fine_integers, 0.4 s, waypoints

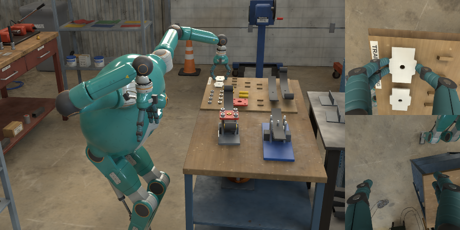R 269 -459 232, 0 0 -100, 0 100 0, 126, tips 0 -75 146, 12 74 147, -12 74 147. L 299 703 31, -2 1 -100, 99 14 -2, 54, tips 0 36 145, 12 -35 146, -12 -35 146. Base. Camera 787 -1698 886, -29 86 -41, 95 30 -4
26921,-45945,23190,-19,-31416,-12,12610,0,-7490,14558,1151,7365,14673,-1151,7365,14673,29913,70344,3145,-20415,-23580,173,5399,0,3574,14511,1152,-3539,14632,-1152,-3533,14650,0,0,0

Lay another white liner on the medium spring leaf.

26920,-45945,23193,-19,-31416,-12,12610,0,-7487,14560,1151,7360,14675,-1152,7360,14675,29914,70344,3586,-20415,-23579,173,3831,0,2532,14337,1152,-2634,14532,-1151,-2588,14526,3,-9,0
